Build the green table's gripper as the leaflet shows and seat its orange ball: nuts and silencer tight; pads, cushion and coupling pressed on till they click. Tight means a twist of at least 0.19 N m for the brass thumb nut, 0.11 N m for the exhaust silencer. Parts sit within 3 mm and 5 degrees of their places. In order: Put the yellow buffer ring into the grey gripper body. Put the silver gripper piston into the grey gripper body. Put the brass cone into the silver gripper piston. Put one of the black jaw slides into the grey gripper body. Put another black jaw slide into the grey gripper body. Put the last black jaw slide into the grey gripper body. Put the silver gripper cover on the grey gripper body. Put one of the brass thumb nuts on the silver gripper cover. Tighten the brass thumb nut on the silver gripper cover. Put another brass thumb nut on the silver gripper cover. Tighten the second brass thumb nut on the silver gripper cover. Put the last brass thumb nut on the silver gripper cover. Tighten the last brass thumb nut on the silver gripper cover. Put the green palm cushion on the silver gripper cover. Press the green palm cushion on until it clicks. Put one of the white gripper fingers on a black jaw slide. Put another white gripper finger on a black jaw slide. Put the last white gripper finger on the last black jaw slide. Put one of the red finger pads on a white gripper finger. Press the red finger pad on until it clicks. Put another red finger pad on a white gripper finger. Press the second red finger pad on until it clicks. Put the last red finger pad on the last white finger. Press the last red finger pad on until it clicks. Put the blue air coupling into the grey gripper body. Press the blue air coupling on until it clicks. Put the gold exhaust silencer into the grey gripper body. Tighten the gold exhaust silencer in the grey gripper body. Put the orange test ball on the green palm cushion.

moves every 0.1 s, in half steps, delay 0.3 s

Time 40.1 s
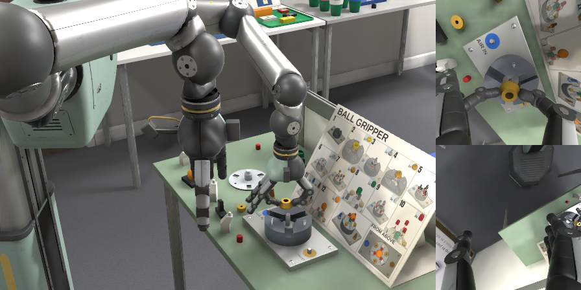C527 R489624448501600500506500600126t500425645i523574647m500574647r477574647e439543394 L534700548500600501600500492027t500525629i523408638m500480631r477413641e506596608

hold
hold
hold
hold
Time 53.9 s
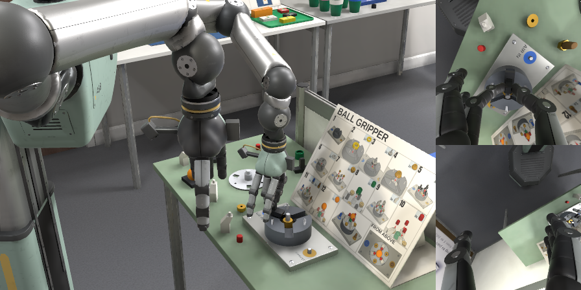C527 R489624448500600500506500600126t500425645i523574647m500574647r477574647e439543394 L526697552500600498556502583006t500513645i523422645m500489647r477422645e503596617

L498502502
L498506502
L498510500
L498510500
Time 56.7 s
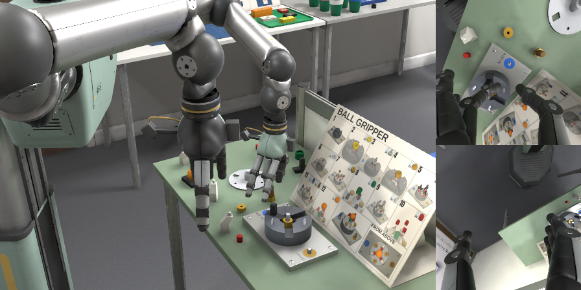C527 R488624448501600500506500600126t500425645i523574647m500574647r477574647e439543394 L529692570500600498556502583024t500522645i523405635m500480647r477406636e497592631

L519494621502452500500i500499499r500499499
L527494618502448500500
L539494612502448502500i500499500
L563496596502450500500
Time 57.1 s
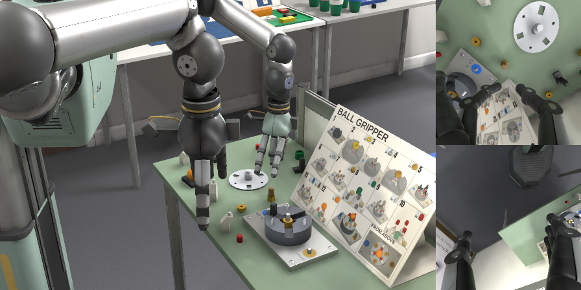C527 R489624449500600500506500600126t500425645i523574647m500574647r477574647e439543394 L533691597499600498537502593024t500522645i523398630m500480647r477398630e486589646

L581506576504452500500
L574532550504462500500
L553558526502472500500
L527562511502486498500
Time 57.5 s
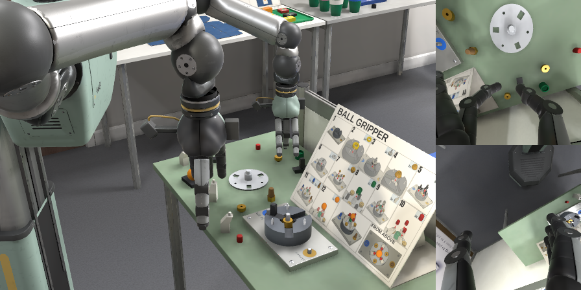C527 R488624449501600500506500600126t500425645i523574647m500574647r477574647e439543394 L543690621500600498499502600024t500522645i523397629m500480647r477398630e481589650

L506550501502496498500e519524472
L496528500
hold
hold
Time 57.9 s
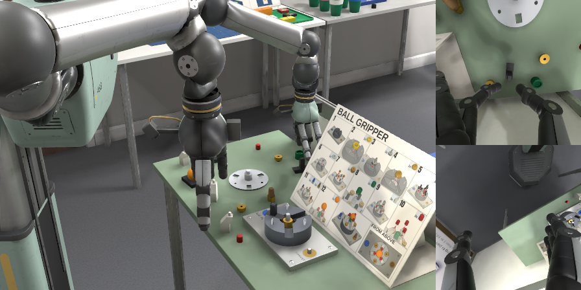C527 R489624449500600500506500600126t500425645i523574647m500574647r477574647e439543394 L556700629499600499477501597024t500522645i523397629m500480647r477398629e490596640

hold
hold
L498498498
L498498496
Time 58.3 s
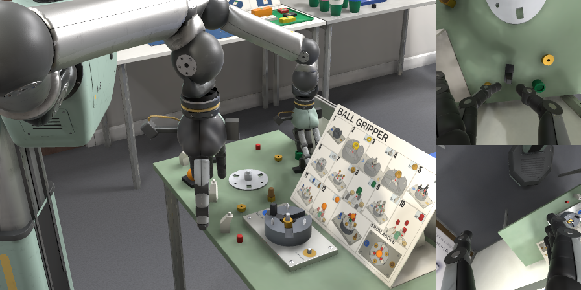C527 R488624449501600500506500600126t500425645i523574647m500574647r477574647e439543394 L555704629500600500477500597024t500522645i523397629m500480647r477398629e491597639

hold
hold
hold
L496514500500502500500
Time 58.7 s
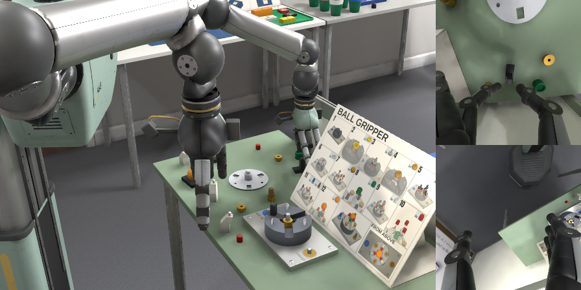C527 R489624449500600500506500600126t500425645i523574647m500574647r477574647e439543394 L556704629500600500477500597024t500522645i523397629m500480647r477398629e491597639

L496528502
L496532502502502498500
L498526502
L496516500
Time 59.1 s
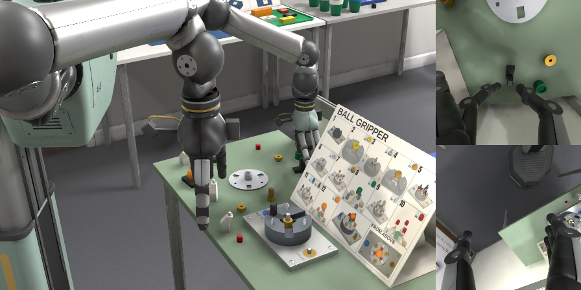C527 R489624449501600500506500600126t500425645i523574647m500574647r477574647e439543394 L555706629499600500478500597024t500522645i523397629m500480647r477398629e491598638

hold
hold
hold
hold
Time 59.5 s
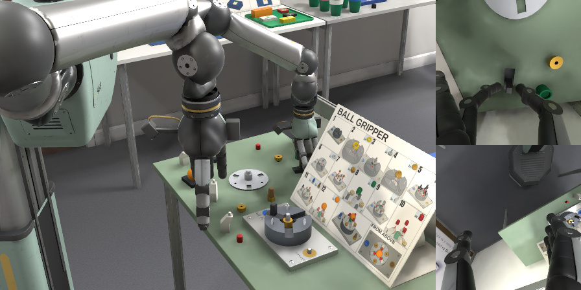C527 R489624449500600500506500600126t500425645i523574647m500574647r477574647e439543394 L555711629500600501478500598024t500522645i523397629m500480647r477398629e491601637

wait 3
Lt500497500m500504500
Lt500495500m500506500
Lt500495500
Lt500495500m500506500
L498498500t500495500m500506500
Lt500495500m500506500
Lt500498500m500501499
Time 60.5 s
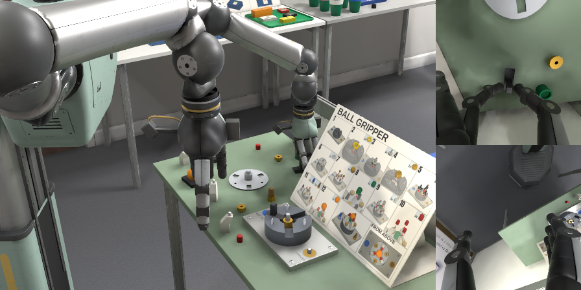C527 R489624449500600500506500600126t500425645i523574647m500574647r477574647e439543394 L555711629500600501478500598016t500519645i523397629m500485647r477398629e491601637

Lt500496498i500501501m500508496r500501501
L498498500t500491496i500504503m500515493r500505504
Lt500488494i500507506m500520490r500506505
Li500506505r500506505
Lt500488495i500506505r500506505
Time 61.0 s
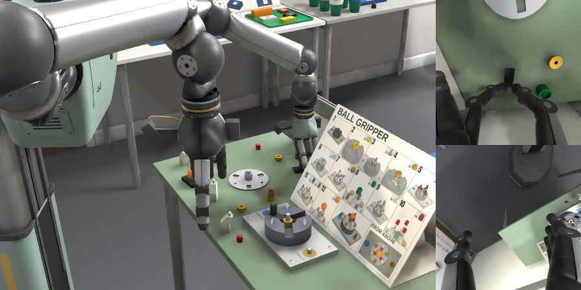C527 R489624449500600500506500600126t500425645i523574647m500574647r477574647e439543394 L555711629500600501478500598008t500515645i523398630m500489647r477398630e491601637

Li500506505m500519491r500506505
Li500507505r500507505
hold
L498480500
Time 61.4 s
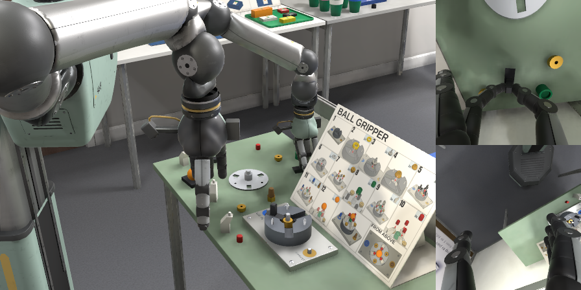C527 R489624449500600500506500600126t500425645i523574647m500574647r477574647e439543394 L555711629500600501478500598007t500514644i523405636m500490646r477405636e491601637

L498450500i500503502r500502501
L489420495498516500500
L473398489498542500500r500503501
L451410475500564500500r500503502
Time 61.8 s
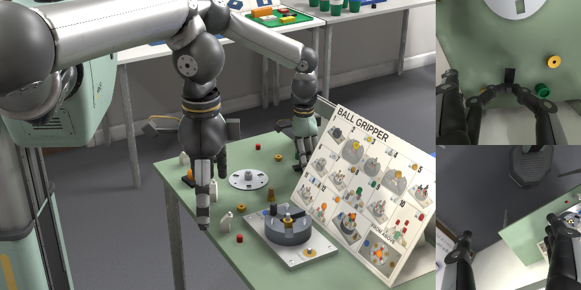C527 R489624449500600500506500600126t500425645i523574647m500574647r477574647e439543394 L555708630500600501478499598007t500514644i523411640m500490646r477411640e491600637

L425448458500576500500r500504502e463460544
L421480438500582502500r500504502e475478527
L441490422500584500500e498490504
L464492409500586500500r500503501e518492484
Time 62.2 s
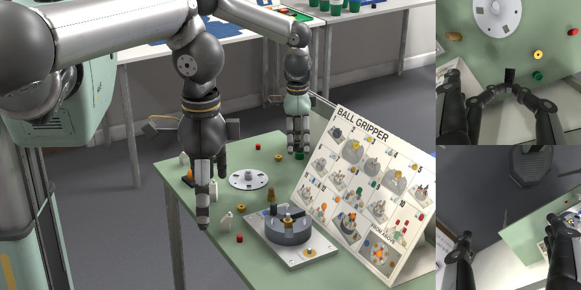C527 R488624449500600500506500600126t500425645i523574647m500574647r477574647e439543394 L548690625501600500514500599007t500514644i523413641m500490646r477415642e485590647

L482490405500584500500e535490468
L491488400500584500500r500503501e544492457
L493488396500584500500e547492449
L492488390500580500500e552490438
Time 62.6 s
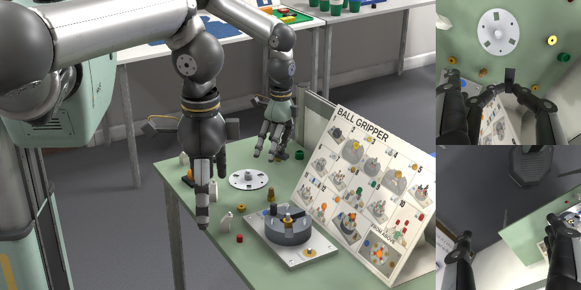C527 R489624449500600500506500600126t500425645i523574647m500574647r477574647e439543394 L537688608502600500571499570007t500514644i523413641m500490646r477420644e482586650

L491486380500576500500e554488426
L492486374500560500500e557494415
L494486370500532498500e554496408
L494488370500512498500
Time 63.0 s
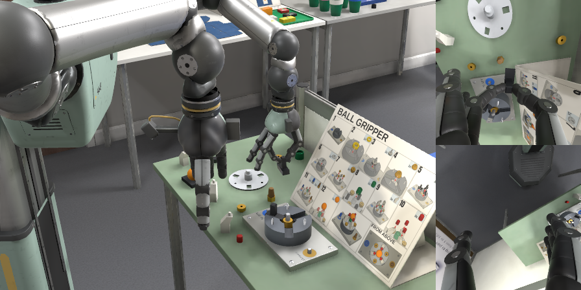C527 R489624449501600500506500600126t500425645i523574647m500574647r477574647e439543394 L535686584502600500599499515007t500514644i523413641m500490646r477422645e492583639

L492488370
L491504380498500500500
L493532400
L495552436
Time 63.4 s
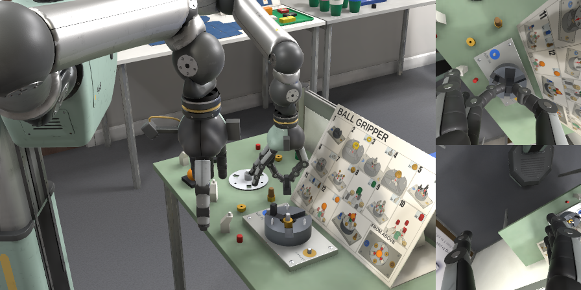C527 R489624448501600500506500600126t500425645i523574647m500574647r477574647e439542394 L534684555502600500600498491007t500514644i523413641m500490646r477422645e503582619

L497556476
L498540500
L496518504
hold
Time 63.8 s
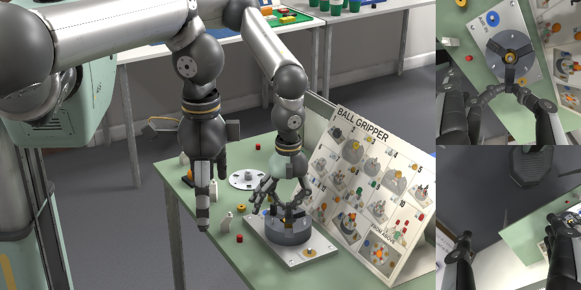C527 R489624448500600500506500600126t500425645i523574647m500574647r477574647e439542394 L533692536502600499600498492007t500514644i523413641m500490646r477422645e509588600

hold
hold
hold
hold
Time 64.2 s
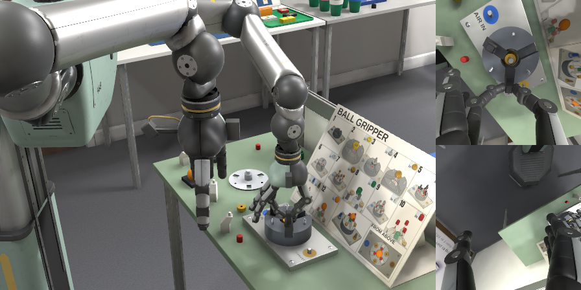C527 R489624449501600500506500600126t500425645i523574647m500574647r477574647e439542394 L533696536502600499600498492007t500514644i523413641m500490646r477422645e508592599

hold
hold
L498498504
hold
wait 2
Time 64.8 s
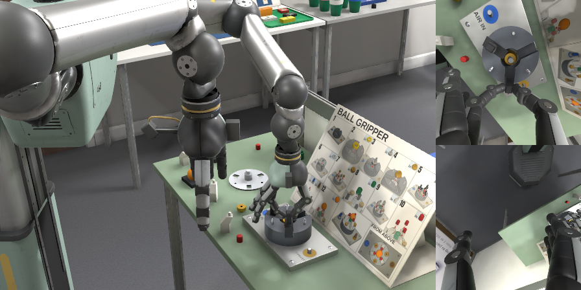C527 R489624448500600500506500600126t500425645i523574647m500574647r477574647e439543394 L533696536502600499600498492007t500514644i523413641m500490646r477422645e508592599

hold
L498498502500500498500
L496502502
L496504502500500498500
L498504502
L498504502
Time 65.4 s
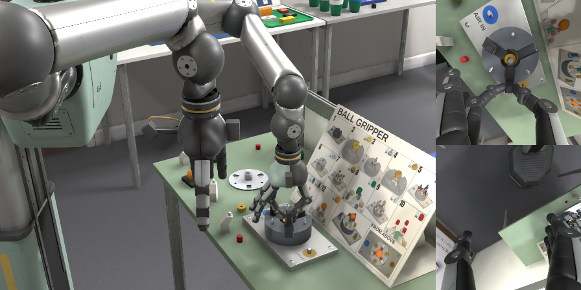C527 R489624448500600500506500600126t500425645i523574647m500574647r477574647e439543394 L533696536502600499600497492007t500514644i523413641m500490646r477422645e508592599

L498502502
L498500502
L498502502
L498506502
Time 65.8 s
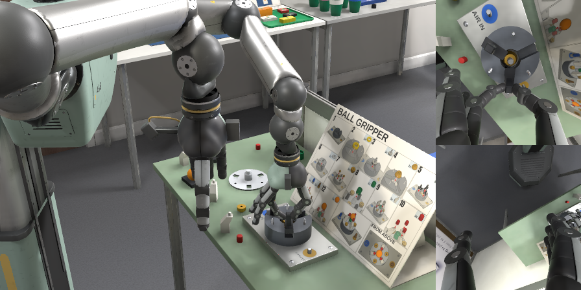C527 R489624448501600500506500600126t500425645i523574647m500574647r477574647e439543394 L533697536503600499600497492007t500514644i523413641m500490646r477422645e508593599

L498510502
L498510502
L498508502
L498506502
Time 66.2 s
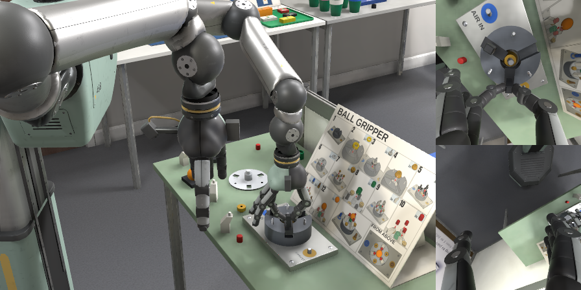C527 R489624448501600500506500600126t500425645i523574647m500574647r477574647e439543394 L533698536503600499600497492007t500514644i523413641m500490646r477422645e508593599

L498504502
L498504502
L498498502
hold
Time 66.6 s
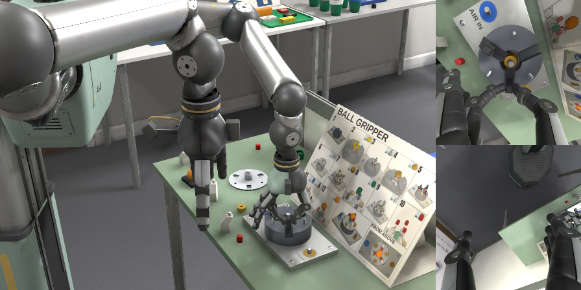C527 R489624448500600500506500600126t500425645i523574647m500574647r477574647e439543394 L533701536503600499600497492006t500514644i523413641m500490646r477422645e508595599

hold
hold
hold
hold
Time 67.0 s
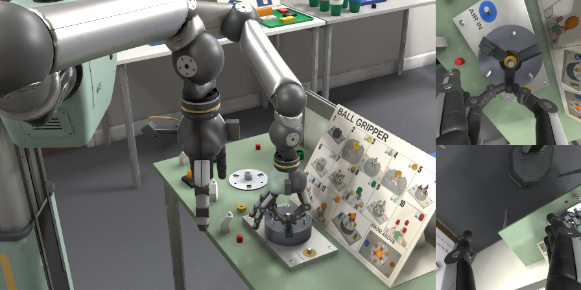C527 R489624448501600500506500600126t500425645i523574647m500574647r477574647e439543394 L533701536503600499600497492006t500514644i523413641m500490646r477422645e508595599

Lt500494498m500510497
L498500500t500501500m500501500
Lm500499500
hold
Lt500500499
